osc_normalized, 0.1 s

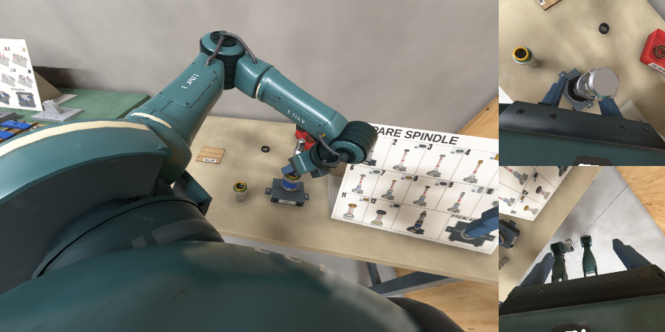R 387 -155 274, 0 0 -100, 0 -100 0, 110. L 421 212 145, 17 54 -83, 96 -30 0, 57. Base. Head 46 46. Camera 85 58 505, 48 50 -72, 72 -69 0

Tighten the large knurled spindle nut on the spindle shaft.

[0.000, 0.000, 0.000, 0.000, 0.000, 0.000, -1.00, -0.001, -0.004, -0.002, 0.010, -0.005, 0.027, 0.68, 0.000, 0.000, 0.000, 0.000, 0.000]
